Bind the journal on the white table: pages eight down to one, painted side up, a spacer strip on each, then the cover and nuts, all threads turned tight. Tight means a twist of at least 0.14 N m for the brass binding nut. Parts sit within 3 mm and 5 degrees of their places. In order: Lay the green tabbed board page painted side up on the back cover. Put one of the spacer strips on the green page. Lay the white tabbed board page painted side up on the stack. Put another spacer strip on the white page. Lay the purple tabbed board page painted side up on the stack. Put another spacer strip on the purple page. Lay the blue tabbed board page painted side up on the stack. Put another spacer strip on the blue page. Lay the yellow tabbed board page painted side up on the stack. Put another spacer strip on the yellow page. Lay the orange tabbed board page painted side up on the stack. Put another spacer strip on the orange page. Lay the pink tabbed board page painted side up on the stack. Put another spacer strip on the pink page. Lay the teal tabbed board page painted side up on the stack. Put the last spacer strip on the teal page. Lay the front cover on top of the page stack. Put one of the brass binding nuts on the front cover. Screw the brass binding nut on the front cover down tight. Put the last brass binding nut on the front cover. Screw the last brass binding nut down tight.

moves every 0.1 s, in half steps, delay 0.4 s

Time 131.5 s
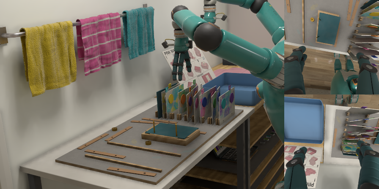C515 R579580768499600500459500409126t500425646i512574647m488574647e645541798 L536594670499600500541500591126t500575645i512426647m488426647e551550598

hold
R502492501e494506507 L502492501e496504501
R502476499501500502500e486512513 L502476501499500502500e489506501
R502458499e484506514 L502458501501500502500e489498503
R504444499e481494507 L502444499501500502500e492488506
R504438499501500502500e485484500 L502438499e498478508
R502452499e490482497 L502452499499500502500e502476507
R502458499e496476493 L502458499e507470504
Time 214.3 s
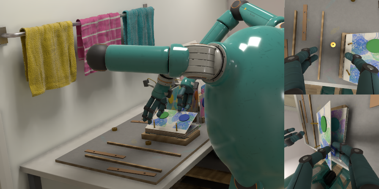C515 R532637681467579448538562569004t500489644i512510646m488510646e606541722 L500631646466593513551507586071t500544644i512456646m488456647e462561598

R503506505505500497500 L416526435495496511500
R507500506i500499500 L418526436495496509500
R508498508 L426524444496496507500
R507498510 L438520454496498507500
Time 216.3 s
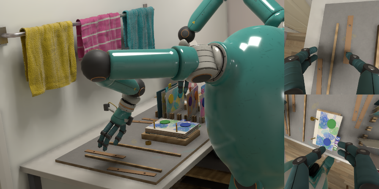C515 R534616685485596476524527593031t500476645i512523647m488523646e597509697 L460644615452588501543522588074t500546646i512455646m488455646e464559552

L494538500
L496538499
L496528499
L500518500
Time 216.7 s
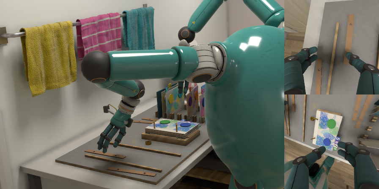C515 R534616685485596476524527593031t500476645i512523647m488523646e597509697 L459646616452588501543522588074t500546646i512455646m488455646e464560552

L500510500
hold
hold
R498498514504492501500t500502500i500497500m500498500 L504502499
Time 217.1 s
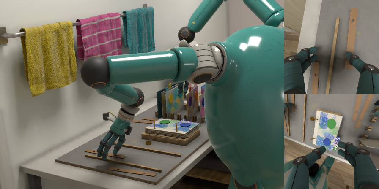C515 R534616685485596476524527593031t500476645i512523647m488523646e597509697 L458654615453588501543522588074t500546646i512455646m488455646e463564554

R493494531507482504500t500510500i500489500m500490500 L512502501
R490486557513466506500t500506499i500496499m500496499 L523500500
R487480582519450507500t500502500i500497500m500498500e520526539 L531500500e494504513
R483478597521442506500t500504500i500496500m500496500 L537500500
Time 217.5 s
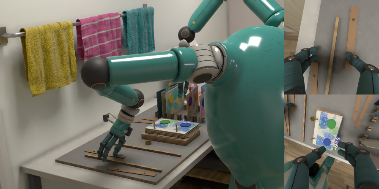C515 R534616686485596477522526594030t500476645i512523647m488523646e597509697 L459654615452588501543522588074t500546646i512455646m488455646e463565554

R483484605524438505500m500497501 L539500501
R481488605524436505500m500496500 L535498500
R483498605524434505500t500504499i500496499m500497499e492542527 L532494498
R483510605522434502500t500513495i500489496m500490496e489554530 L521486500
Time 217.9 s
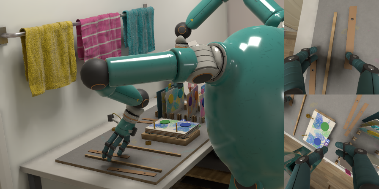C515 R531612702488598484488515598019t500482645i512517647m488518646e601514705 L465654615452588501543522588073t500546646i512455646m488455646e462566557

R483514603523434500500t500503499i500497499m500498499e488564534 L510482501
R486520594519442497500t500506497i500494498m500495498e488568534
R487514575516454496500t500493503i500505502m500503502e488554521
R492510552511468497500e487536509
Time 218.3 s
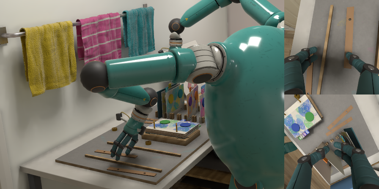C515 R528611722490599494448500585010t500487645i512512646m488514646e600521710 L471653615452588501543522588073t500546646i512455646m488455646e461568559

R494504529508480500500 L500498500
R496502513504490501500
hold
hold
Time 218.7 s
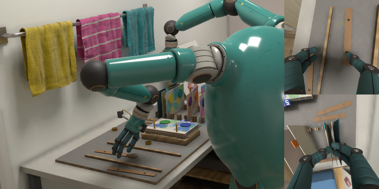C515 R525614741493600502419493559002t500491644i512509645m488510645e598534716 L472651615453588501543522588073t500546646i512455646m488455646e461567559

hold
hold
L490490512501498488500t500497496i500505494m500505494
L482482528501494475500t500492491i500513484m500513484
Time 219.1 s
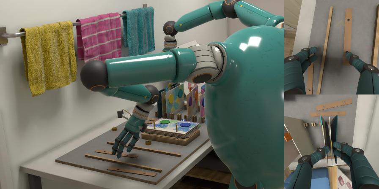C515 R524615743493600504415492553009t500486645i512512646m488512646e597537716 L472651615452588501543522588073t500546646i512455646m488455646e461567559

L471486546501492461500t500488486m500512485
L466498555501490451500t500488487i500511490m500511490
L466502553503488453500t500491491i500510496m500510496
L473504544503490461500t500495496i500510499m500510499
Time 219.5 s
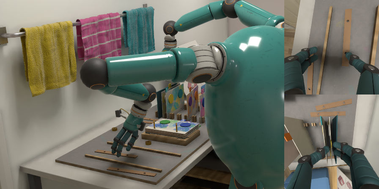C515 R524615743492600504416491553009t500486645i512512646m488512646e597537716 L471650617458591501543519588069t500544644i512459644m488458644e462566558

L483502531501494473500t500497499i500505500m500505500
L491500516500496485500t500496500i500504500m500504500
L496500507500498494500t500494500
L499500502501500498500i500501500m500501500
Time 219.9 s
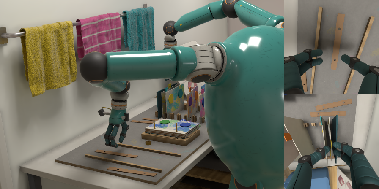C515 R524615743492600504416491553009t500486645i512512646m488512646e597537716 L465650628489599500540505591040t500530630i512473631m488473631e462561559

Lt500495499i500502499m500502499
Lt500501500i500501500m500501500
Lt500500499i500503499m500503499
Lt500500501i500500501m500500501
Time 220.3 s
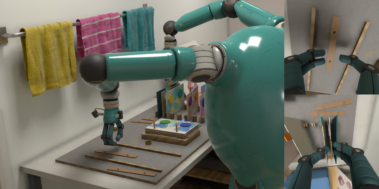C515 R524615743492600504416491553009t500486645i512512646m488512646e597537716 L463650631500600500538500592029t500524629i512478631m488478631e461563562

Li500499500m500499500
hold
L498502499t500499500i500499500m500499500
L498510499500504500500
L500522500500508500500
L500538500500512500500
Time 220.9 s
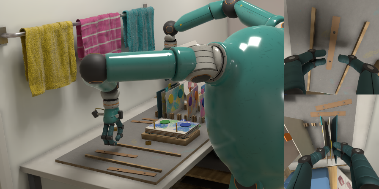C515 R524615743492600504416491553009t500486645i512512646m488512646e597537716 L463650631500600500538500592027t500523630i512479631m488479631e461563562

L498550499500512500500
L498544499500508500500
L500528500
L500514500
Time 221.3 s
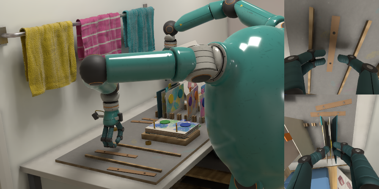C515 R524615743492600504416491553009t500486645i512512646m488512646e597537716 L463653631500600500542500591027t500522629i512479630m488479631e461564562

L500508500
L500504500
hold
hold
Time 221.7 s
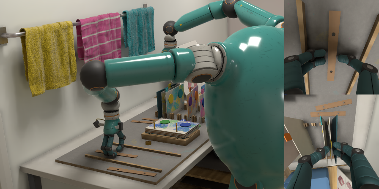C515 R524615743492600504416491553009t500486645i512512646m488512646e597537716 L463661631500600500546500589027t500522629i512479630m488479631e460568564

Lt500495500i500505500m500505500
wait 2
Lt500497500i500505500m500505500
Li500505500m500505500
Lt500498500m500505500
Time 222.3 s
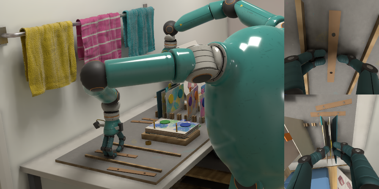C515 R524615743492600504416491553009t500486645i512512646m488512646e597537716 L463661631500600500546500589026t500522629i512479630m488479630e460569564

Lt500501500i500501500m500501500
Lt500499499i500501499m500501499
L500500500t500498498
L500496500t500496499i500503499m500503499
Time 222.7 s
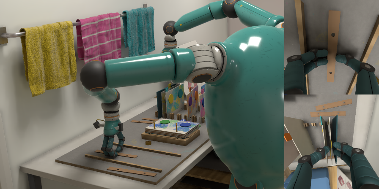C515 R524615743492600504416491553009t500486645i512512646m488512646e597537716 L463661631500600500546500589016t500518629i512485631m488485631e460569564

L507486504t500497499
L520476510500502500500t500497499e498484506
L542466522t500496498i500504499m500504499
L566460533500502500500t500495498m500504498
L584454542500504500500i500505498m500505498
L595454547500506500500
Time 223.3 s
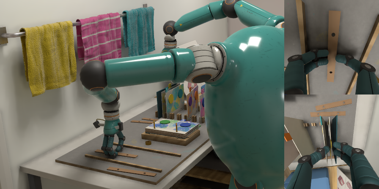C515 R524615743492600504416491553009t500486645i512512646m488512646e597537716 L463660631500600500546500589015t500517629i512485630m488485631e460568564

L600454551498506499500
L598454550498504499500e500500581
L592456549500504500500t500494497e504496582
L580462541500504500500
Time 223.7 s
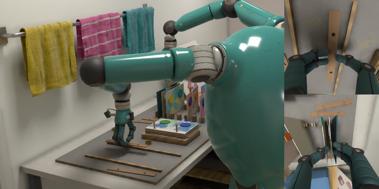C515 R524615743492600504416491553009t500486645i512512646m488512646e597536717 L476652638499600500548500588015t500517630i512486631m488486631e460566570

L564472531
L542480520501502498500
L521490512501502498500
hold
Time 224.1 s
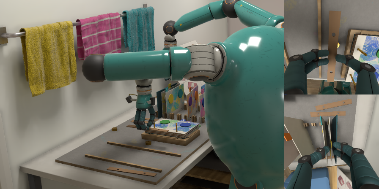C515 R524615743492600504416491553009t500486645i512512646m488512646e597536716 L497642649499600500551500586015t500518630i512486631m488486631e460567586

hold
hold
L500500500
hold
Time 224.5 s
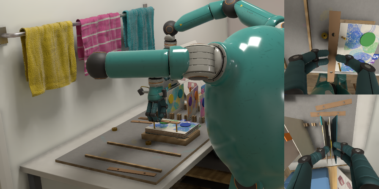C515 R524615743492600504416491553009t500486645i512512646m488512646e597537716 L507637654500600500553500585015t500518630i512486631m488486631e461567595

hold
R498516499 L503502503
R496530499502500499500 L509502507
R498538499 L516506511
R500532500500500500500 L520508516
R500524500 L522510517498500499500
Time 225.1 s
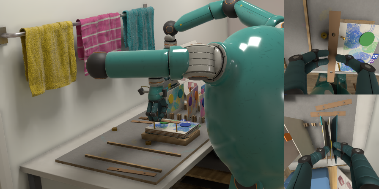C515 R524615743492600504416491553009t500486645i512512646m488512646e597537716 L507637654500600500553500585015t500518630i512486631m488486631e461567596

R500514500 L519508514
L512510510501498498500
L505512504
L500512500500500500500
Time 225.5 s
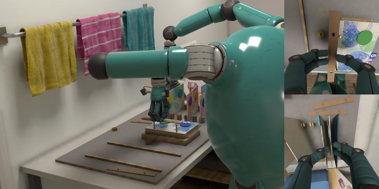C515 R524622743493600505416491553009t500486645i512512646m488512646e595541717 L511639656500600500553500585015t500518630i512486631m488486631e463569601

L500510500
L500508500
L500506500
hold
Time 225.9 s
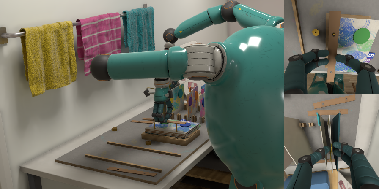C515 R524623743493600505416491553009t500486645i512512646m488512646e595541717 L513640658501600500552500585015t500518630i512486631m488486631e463571603

hold
hold
L500504500
L500510500
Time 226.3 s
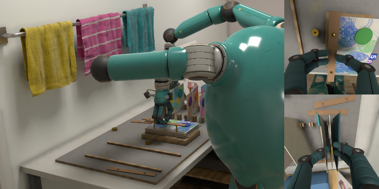C515 R524623743493600505416491553009t500486645i512512646m488512646e595541717 L513642658501600500552500585015t500518630i512486631m488486631e463572603

L500518500
L500524500
L500524500
L500522500
L501514498
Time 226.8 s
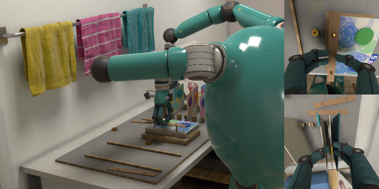C515 R524623743493600505416491553009t500486645i512512646m488512646e595541717 L513644658501600500552500585015t500518630i512486631m488486631e463573603

L501508498t500493496
L500504500
L500502500
hold
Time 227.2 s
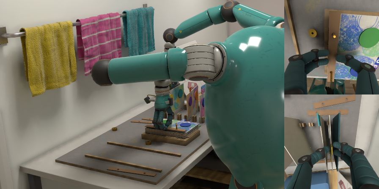C515 R524623743493600505416491553009t500486645i512512646m488512646e595541717 L513648658501600499552500585015t500518630i512486631m488486631e464575604

hold
Rt500505500i500495500m500496500 Lt500497498i500502499m500502499
Lt500499500i500501500m500501500
Rt500505500 Lt500502500i500498500m500498500
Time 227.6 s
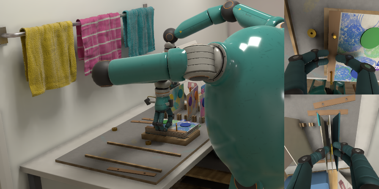C515 R524623743493600505416491553009t500486645i512512646m488512646e595541717 L513649658501600500552500585015t500517630i512486631m488486631e464576603

Rt500505500i500495500m500496500 Lt500503500i500497500m500497500
Rt500501500i500498500m500496500 Lt500505500i500495500m500495500
Ri500499500m500501500 Li500494500m500494500
Rt500510495i500493496m500494497
Rt500520490i500486493m500487494
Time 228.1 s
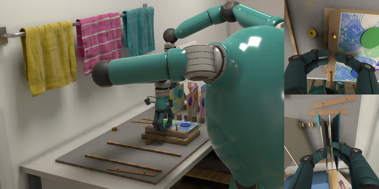C515 R524623743493600505416491553001t500491646i512508647m488509646e595541717 L513649658501600500552500585016t500518630i512485631m488485631e464576603

Rt500525485i500481490m500482491
Rm500482491
R500494500i500480490m500482491 L500496500
R500484500 L500490500
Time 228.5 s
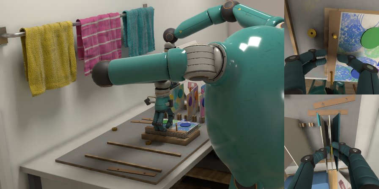C515 R524623743493600505416491553000t500491646i512507647m488508646e595541717 L513649658501600500552500585025t500522630i512480631m488480631e464576603

R500464500 L500478500
R500442500 L502464501501500502500e498472501
R498418499 L504450499506500510500
R500398500e507454483 L509438498511500520500
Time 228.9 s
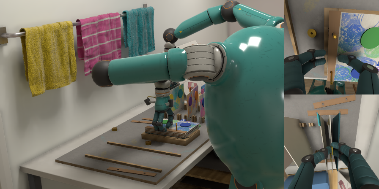C515 R524623743493600505416491553000t500494645i512507646m488507646e595541717 L513649658501600500552500585027t500523630i512479631m488479631e464576603

R500382500e504450478 L513434497517502528500
R500376500e500454477 L515438498520502533500
R501382498498502499500e496462476 L513450497519500530500
R501390496496506501500 L509466498512500522500
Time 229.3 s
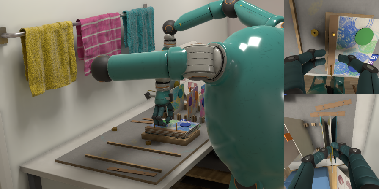C515 R524611743493600505416491553000t500494645i512507646m488507646e597535716 L514642658498600502552500585027t500523630i512479631m488479631e463571604

R504408487491514504500 L504482499507500512500
R507440475481526507500 L500494500
R512470464470540510500
R517498453459552511500
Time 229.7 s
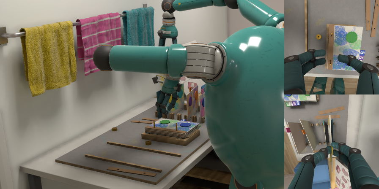C515 R524586743493600504416491553000t500494645i512507646m488507646e597526711 L516629658476596515553500585027t500523630i512479631m488479631e466563611

R521516448454558510500e563496526
R521524446448560506500e563500526
R520532443446558501500
R520552443443556496500
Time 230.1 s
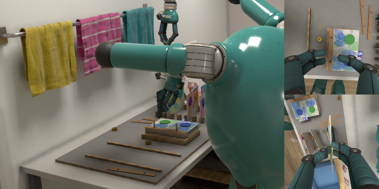C515 R526571736486598490431497573000t500494645i512507646m488507646e604521712 L516626658471594518553500585027t500523630i512479631m488479631e467561613

R520566443442554492500
R520586443441550490500
R520600443439546487500e538556534
R522606444438544483500e529564531
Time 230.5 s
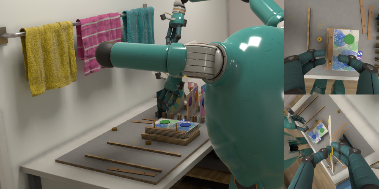C515 R530576725474590466463523590000t500494645i512507646m488507646e614522716 L516626658471594518553500585027t500523630i512479631m488479631e467561613

R520606445439540481500e519576530
R518608449443534480500e511586528
R507596452457522484500e497576520
R490562456e483548510
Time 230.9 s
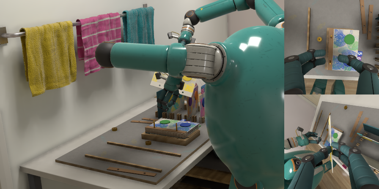C515 R534593712462572442500563578000t500494645i512507646m488507646e624531724 L516626658471594518553500585027t500523630i512479631m488479631e467561613

R478536461496502499500e477524502
R477526462e475516499
R481518470t500522487m500481490e480510498
R487512480e486506498
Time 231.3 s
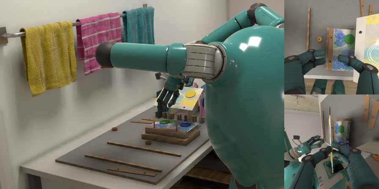C515 R537615700455551427527586544000t500494645i512507646m488507646e626548729 L516626658471594518553500585027t500523630i512479631m488479631e467561613

R493508490
hold
hold
hold
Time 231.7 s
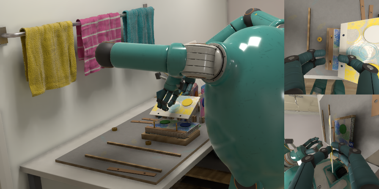C515 R532621693454550427527586542000t500494645i512507646m488507646e622552729 L516626658471594518553500585027t500523630i512479631m488479631e467561613

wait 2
R498498493499500502500
R493498488499498504500
R487500480
R484500475499498502500
